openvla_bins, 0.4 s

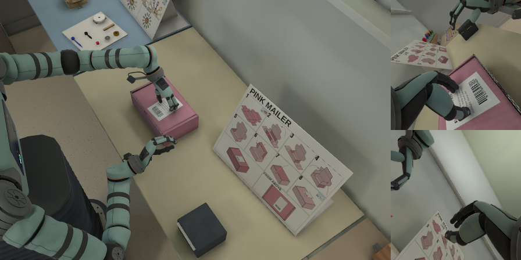R -78 47 1244, 89 -15 42, 20 -72 -66, 17, tips 13 24 104, 18 54 106, 3 55 105. L -110 -95 1407, 1 56 83, -76 -54 37, 44, tips 13 -12 104, 17 -68 105, 3 -69 105. Base. Camera 1207, 0 -56 -83

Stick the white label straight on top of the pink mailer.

128 128 128 128 128 128 54 128 128 128 128 128 128 128 128 128 108 134 113 128 128 128 140 128 128 128 128 128 128 128 128 128 128 128 128
